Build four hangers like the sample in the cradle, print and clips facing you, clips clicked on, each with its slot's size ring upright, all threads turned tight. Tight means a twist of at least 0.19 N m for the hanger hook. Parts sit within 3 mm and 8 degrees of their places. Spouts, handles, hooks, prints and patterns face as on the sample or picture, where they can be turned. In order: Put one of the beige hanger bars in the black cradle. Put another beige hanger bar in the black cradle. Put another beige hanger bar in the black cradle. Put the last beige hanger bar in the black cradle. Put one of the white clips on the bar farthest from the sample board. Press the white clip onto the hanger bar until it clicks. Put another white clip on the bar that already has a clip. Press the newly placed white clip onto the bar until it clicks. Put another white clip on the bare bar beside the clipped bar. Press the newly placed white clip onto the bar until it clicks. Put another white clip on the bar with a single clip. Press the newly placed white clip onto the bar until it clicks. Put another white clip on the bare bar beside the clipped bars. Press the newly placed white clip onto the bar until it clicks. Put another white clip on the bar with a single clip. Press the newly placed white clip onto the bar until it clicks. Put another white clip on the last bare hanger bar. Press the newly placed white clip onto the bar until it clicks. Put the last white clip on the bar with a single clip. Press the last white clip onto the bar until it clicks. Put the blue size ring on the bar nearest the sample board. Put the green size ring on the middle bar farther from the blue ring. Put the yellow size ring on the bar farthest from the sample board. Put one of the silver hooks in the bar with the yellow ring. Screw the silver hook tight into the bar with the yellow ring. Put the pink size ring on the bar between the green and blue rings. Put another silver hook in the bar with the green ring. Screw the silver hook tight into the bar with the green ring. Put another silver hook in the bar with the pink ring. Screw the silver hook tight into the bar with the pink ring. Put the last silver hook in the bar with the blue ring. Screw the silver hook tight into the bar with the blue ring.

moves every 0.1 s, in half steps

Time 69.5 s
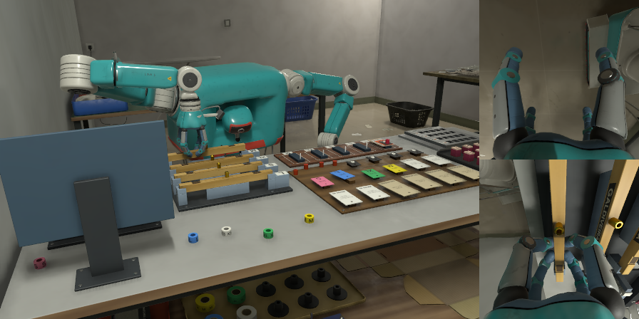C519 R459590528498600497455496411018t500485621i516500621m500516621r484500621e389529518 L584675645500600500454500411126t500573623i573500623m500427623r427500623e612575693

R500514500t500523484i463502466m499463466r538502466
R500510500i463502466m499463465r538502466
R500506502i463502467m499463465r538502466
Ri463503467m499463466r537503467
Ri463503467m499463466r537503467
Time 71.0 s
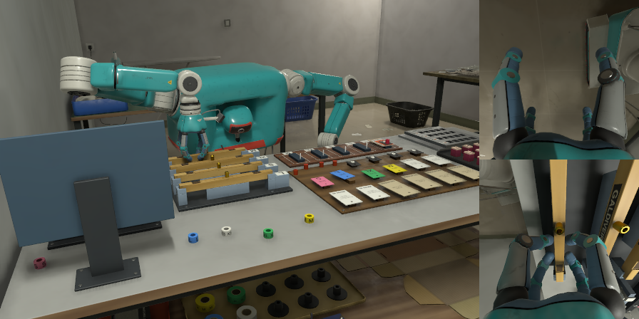C519 R459592528499600497455497411029t500479622i520500622m500521622r479500621e389530518 L584675645500600500454500411126t500573623i573500623m500427623r427500623e612575693

R496462497500498502500t500494500i507500500m500506500r494500500
R493444495500496502500t500486501i515500501m500514501r486500501e491476517
R485442485499488504500t500487501m500513501
R469456470499474508500t500491501i510500501m500510501r490500501
R456474455499456514500
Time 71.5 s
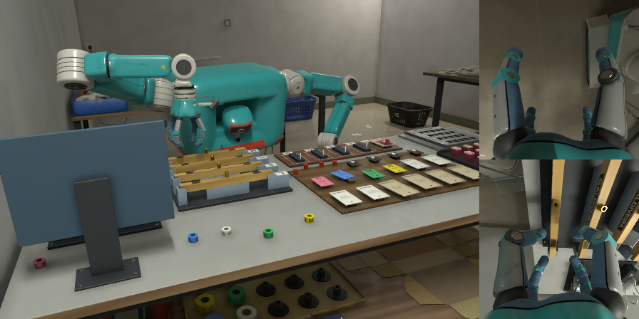C519 R456580524496600496464495407055t500466623i534500623m500534623r466500622e385526522 L584675645500600500454500411126t500573623i573500623m500427623r427500623e612575693

R450488450500438522500
R450494450503428527500t500499500
R451496448505424527500
R449496448509424528500
R448494450511424529500
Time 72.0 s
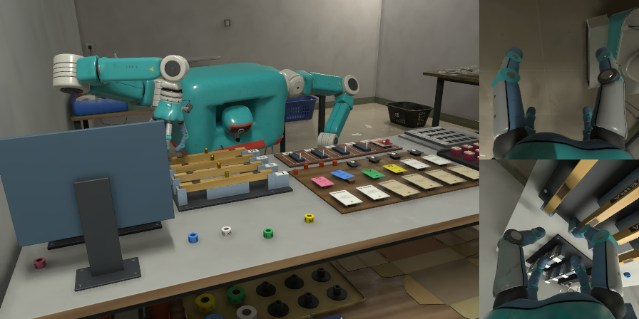C519 R441579509475596491534500406059t500464623i536500623m500536623r464500623e382529523 L584675645500600500454500411126t500573623i573500623m500427623r427500623e612575693

R451494448515424531500
R451496448518426532500
R450498450521430530500e493502503
R448500450520440526500
R452502452514454521500
